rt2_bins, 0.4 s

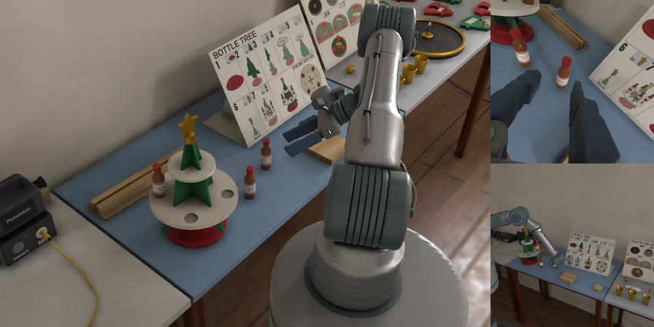R 437 -476 93, 71 42 -57, 51 -86 0, 52. Base. Camera -177 644 1074, 43 -63 -65, -83 -56 0

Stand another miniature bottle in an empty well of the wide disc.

0 133 129 121 127 126 126 106 128 128 128
